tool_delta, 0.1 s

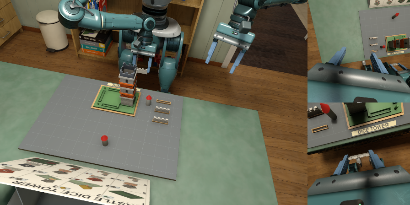R 8 643 732, -5 94 -34, -99 1 16, 59. L 267 411 518, -18 92 -34, -87 1 49, 74. Base. Camera 1520, 8 77 63, 99 -10 0

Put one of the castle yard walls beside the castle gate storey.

R526544511500500500494 L500500500 B500500500
